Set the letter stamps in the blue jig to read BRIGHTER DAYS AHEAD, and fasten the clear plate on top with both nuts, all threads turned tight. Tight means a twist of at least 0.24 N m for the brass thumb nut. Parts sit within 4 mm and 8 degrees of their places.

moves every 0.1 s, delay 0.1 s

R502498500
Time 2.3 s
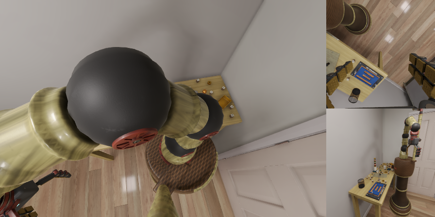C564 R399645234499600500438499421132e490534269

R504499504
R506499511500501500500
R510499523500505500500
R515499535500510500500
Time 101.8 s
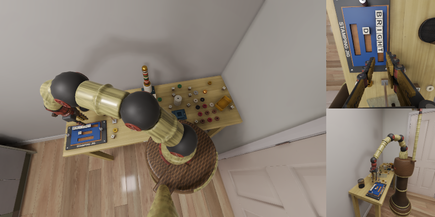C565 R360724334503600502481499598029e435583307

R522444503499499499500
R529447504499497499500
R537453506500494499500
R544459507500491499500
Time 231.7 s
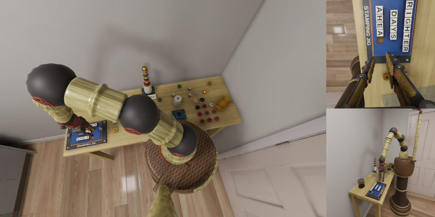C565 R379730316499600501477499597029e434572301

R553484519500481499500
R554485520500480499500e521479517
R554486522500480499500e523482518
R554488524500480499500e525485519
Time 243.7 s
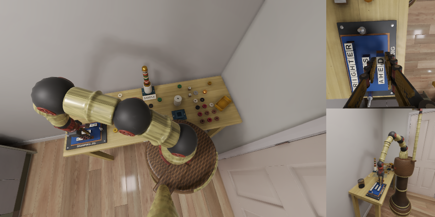C565 R365742312500600499519499402021e425586300

R501504501
R501511501
R501514501
R501511501
R502508500
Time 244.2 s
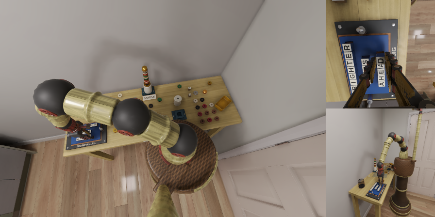C565 R365746313501600499519499402021e423590301

R502506500
R502505500
R501505500
R501503500
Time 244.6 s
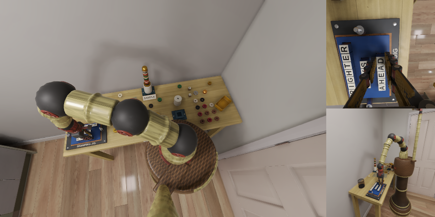C565 R365750313500600499519499402021e422593301

hold
hold
R502499500500500501510
R502499500500500501507e494504501
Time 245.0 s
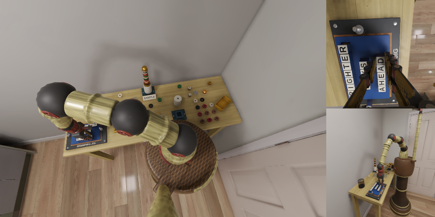C565 R365751313500600499519499402021e422593301

hold
hold
hold
hold
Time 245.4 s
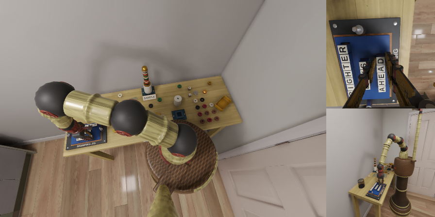C565 R365751313500600499519499402029e421593301

R501494500
R502487500
R504476501
R510463502
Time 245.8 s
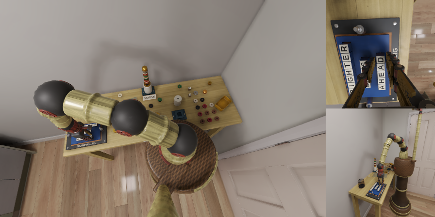C565 R366747313500600499519499402029e423589301

R522458504500499500511
R538461507500497499500
R550469509500496499500
R553473512500497499500
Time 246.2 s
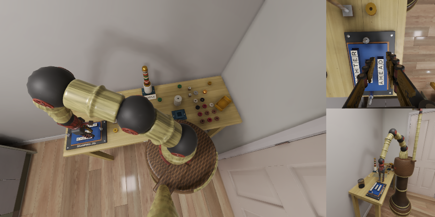C565 R378732315499600499523499403030e433573302

R553476515500497499500
R553478518500496499500
R553481521500496499500
R553484525500497499500
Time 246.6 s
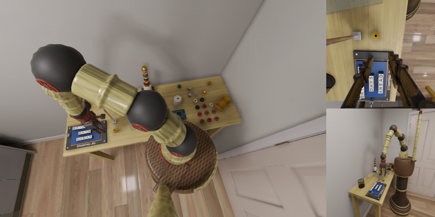C565 R399723322499600499527500404040e445561306

R551487530500497499500
R549492535500497499500
R545498539500496499500
R541504543500496499500
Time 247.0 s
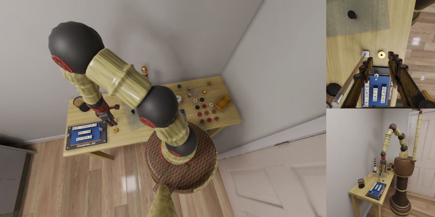C565 R418720336499600499532499405040e456555316

R537511545500496499500
R535517545500497499500
R531523545501497500500
R528527545501497500500
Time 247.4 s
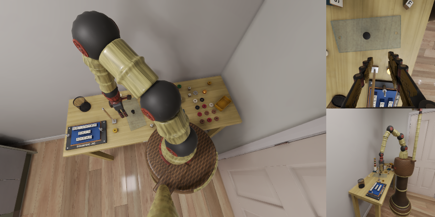C565 R432726354500600498536498407040e461560329

R522531537
R515534525
R508531512
R503523504
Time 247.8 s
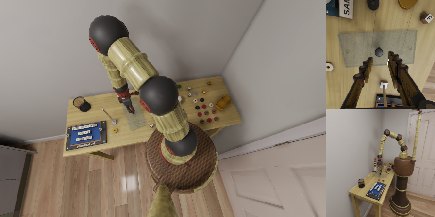C565 R438740364500600498538498407040e461571341

R501512500
R501504498501499500500
hold
hold
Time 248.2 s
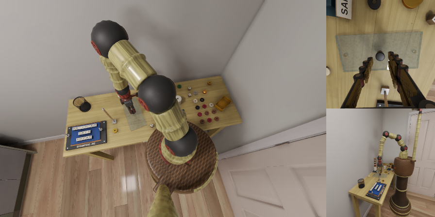C565 R438743365500600499539499408040e460574343

hold
hold
hold
R500500499
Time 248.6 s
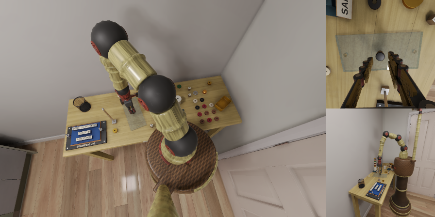C565 R438743365500600499539499408040e460574342

hold
R501499499
hold
hold
R501505500
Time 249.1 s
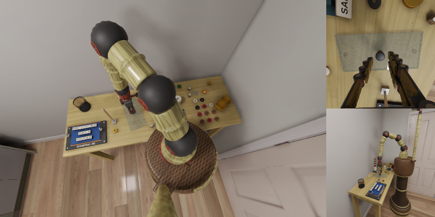C565 R438743365500600499539499408040e459574343

R501512501
R501518501
R501520501e489520512
R501517499
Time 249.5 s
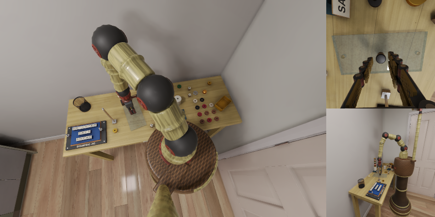C565 R438750365500600499539499408040e457580346

R501511499
R501504499
hold
hold
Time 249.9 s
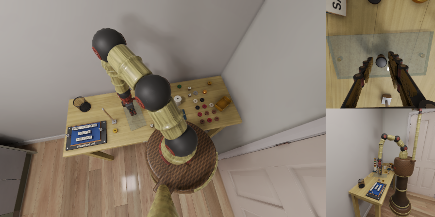C565 R438754365500600499539499408040e456583347

R501498499500500500477
R501499500
hold
hold
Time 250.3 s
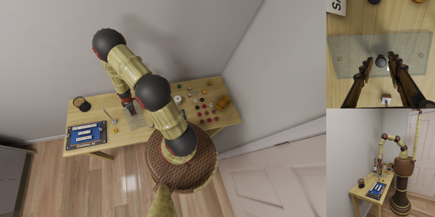C565 R438754365500600499539499408040e455583347

hold
R501498499
hold
hold
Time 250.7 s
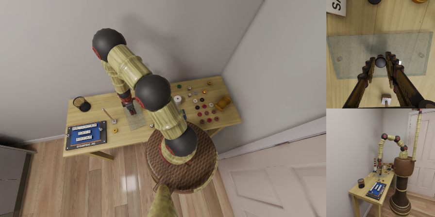C565 R438754365500600499539499408027e456583347

hold
hold
hold
hold
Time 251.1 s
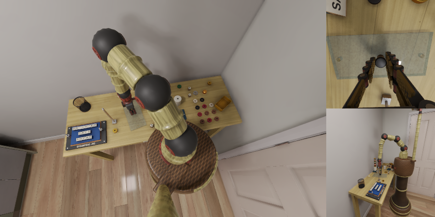C565 R438754365500600499539499408026e456583347

hold
hold
R501497499
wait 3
R501491499
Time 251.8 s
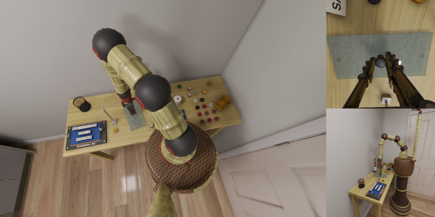C565 R438754365500600499539499408026e456583347

R501481499
R501464500
R501451500
R500442500500499500500
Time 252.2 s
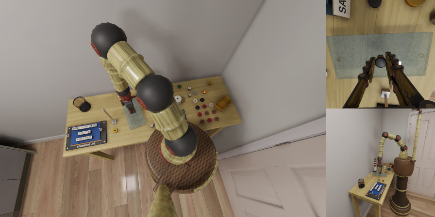C565 R439741365500600499539499408026e460572342

R500440499500497500500
R498439499500492500500
R496440498499486500500
R493440497499483500500
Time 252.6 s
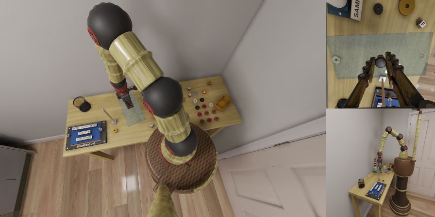C565 R437717365500600500549500413026e469554331

R491441495500483500500
R488441492500483500500
R484442489500482499500
R477447485499482499500
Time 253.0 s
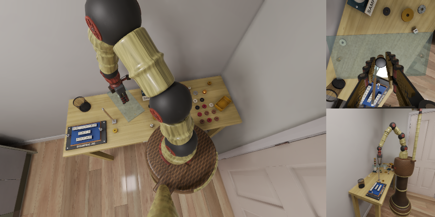C565 R432694362500600500569500427026e477541318

R471453481499482500500
R465462474499482500500
R461471467500482501500
R459482462500483501500
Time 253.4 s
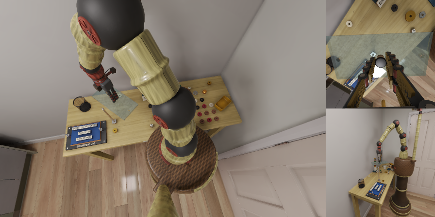C565 R418678352501600500585499447026e478536307

R459491459499483501500
R460499458499482500500
R460504459499482501500
R460509460499482501500
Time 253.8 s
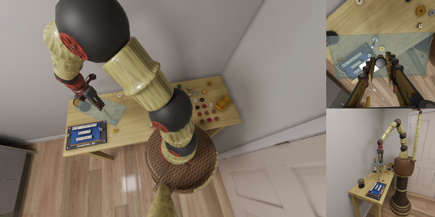C565 R404677337502600500594498467026e473537303

R460512461499482501500
R459517464499482501500
R457520469499483501500
R456526476499483501500
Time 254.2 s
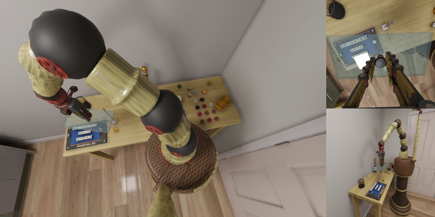C565 R384684320502600500600498494026e458544298

R455530483500483501500
R457536493500484501500
R459538501500486502500
R463541509499491502500
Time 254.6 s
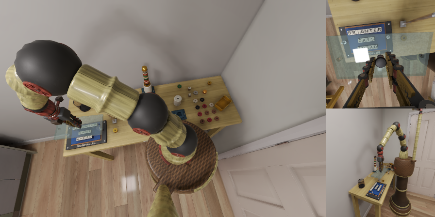C564 R366698317502600500599498517026e442559298

R467543513
R475548513
R482551510
R491548506
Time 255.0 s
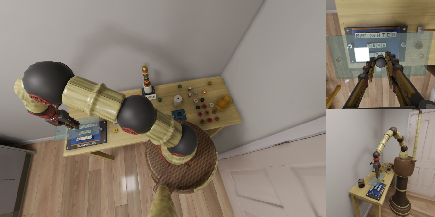C565 R356715320502600499598498520026e432572301

R496541503
R500528502
R502517501
R502506501
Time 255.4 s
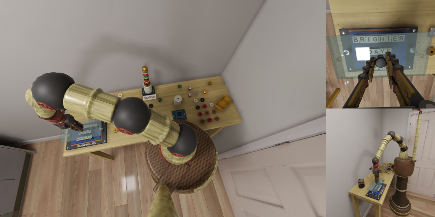C565 R353731321501600500598499520026e425586303

hold
hold
hold
hold
hold
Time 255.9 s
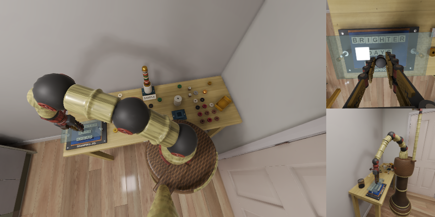C565 R353732321501600500598499520026e424587303

R502498501
hold
hold
hold
R501500500
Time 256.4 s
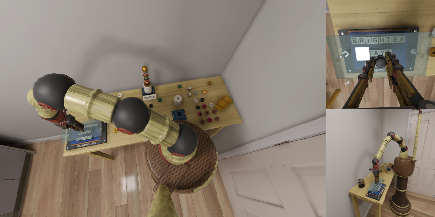C565 R353732322501600500598499520026e424587304

R500504500
R500506500
R500505500
R501506500
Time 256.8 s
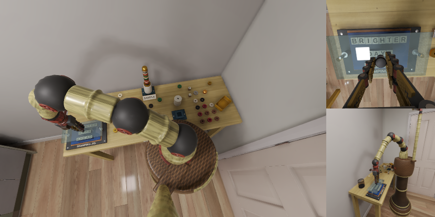C565 R353735322501600500598499520026e423589304

R503509500
R503512500
R502511500
R501508500
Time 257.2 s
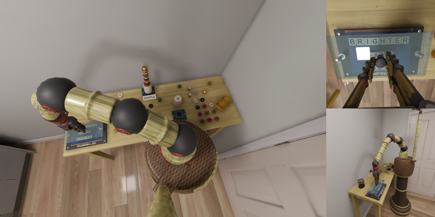C565 R353740322501600500598499520026e421593304

R502505500
hold
hold
hold
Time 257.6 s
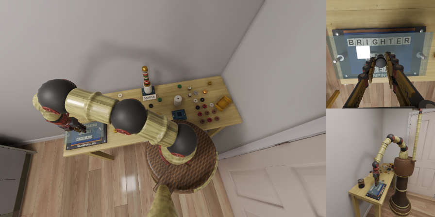C565 R353742322501600500598499520026e421594304

hold
R502499500500500500510
R502499500500500500508
hold
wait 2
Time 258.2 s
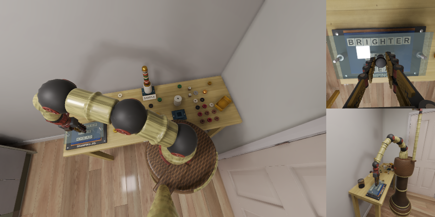C565 R353742322501600500598499520029e421594304

hold
R501496500
R501492500
R502485500
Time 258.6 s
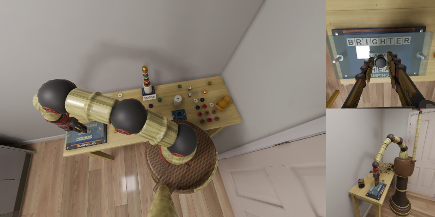C565 R353742321501600500598499520034e421594304

R507473501500499500500
R514465501500497500510
R529464502500492500500
R543471502500488500500
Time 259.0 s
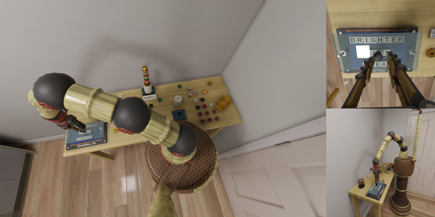C565 R356731322501600500597499523034e425586304

R552483503500485500500
R554494503499485500500
R555504504499485499500
R553510505500485499500e508492510
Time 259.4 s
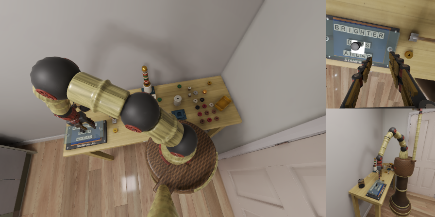C565 R376726323500600500591500542044e434572305

R552517506500487499500
R549523506500489499500
R544528507
R539532507
